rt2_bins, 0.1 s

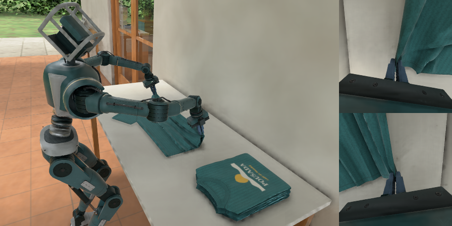R 624 -298 91, 34 0 -94, 94 0 34, 5. L 620 319 91, 34 0 -94, -94 0 -34, 6. Base. Camera -80 -1186 757, 44 78 -45, 89 -46 6

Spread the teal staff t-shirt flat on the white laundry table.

0 124 128 135 128 128 128 239 125 128 136 128 128 128 238 128 128 128
